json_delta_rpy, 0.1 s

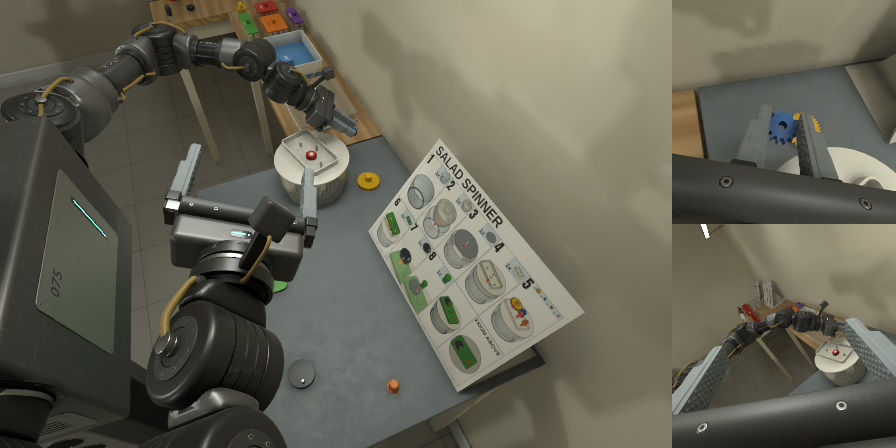R 387 -53 519, 27 96 -7, 91 -28 -31, 110. L 651 394 151, 74 -29 -61, -37 -93 0, 25. Camera 395 -358 818, 16 56 -81, 96 -29 -2

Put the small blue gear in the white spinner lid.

{"left": {"position": {"x": -8.7, "y": -1.4, "z": 3.6}, "rotation": {"roll": -0.2, "pitch": -0.1, "yaw": 4.3}, "grip": 0.00}}
